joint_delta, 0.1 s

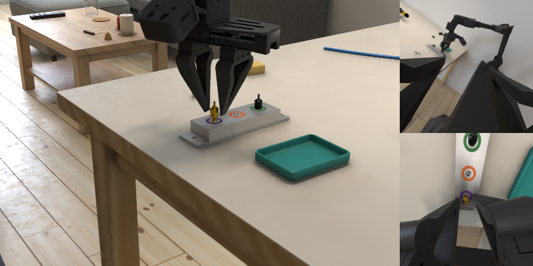R joints 38 36 73 0 71 -168, 460 -155 42, 0 0 -100, 44 -90 0, 22. L joints 48 -23 152 142 38 46, 241 154 225, 33 -94 -12, -89 -35 29, 66. Camera 132 -674 275, 47 79 -40, 86 -51 0

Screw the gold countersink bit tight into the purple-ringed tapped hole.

R501500502499499455500
